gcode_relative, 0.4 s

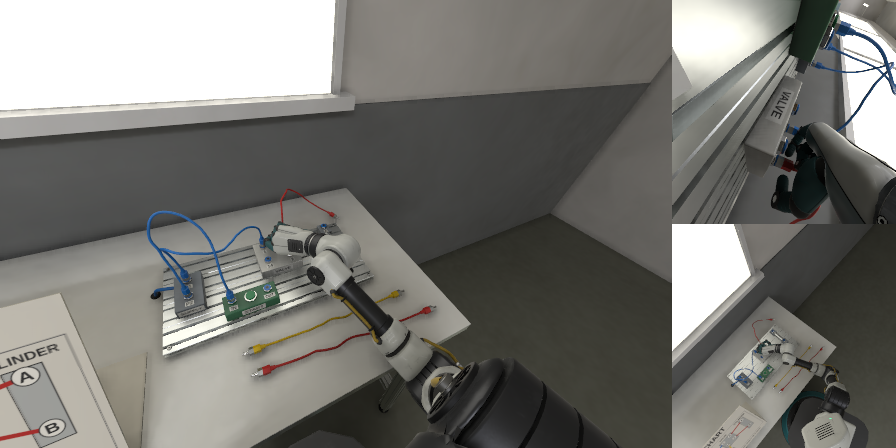R 592 -325 64, 87 -35 -33, 38 92 3, 16, tips 15 26 105, 17 68 107, 7 44 67, -10 42 59, -22 40 52. Base. Head -41 36. Camera 111 -62 565, 55 -53 -65, -65 -76 7

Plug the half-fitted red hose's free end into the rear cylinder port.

G91 G1 X-18.0 Y1.8 Z33.6 A1.6 B0.3 C-3.2 S17.8
M100 (index) -0.5 0.9 1.1
M100 (middle) 0.0 -0.1 5.1
M100 (ring) 0.1 -2.1 3.3
M100 (little) -0.3 -0.2 2.4
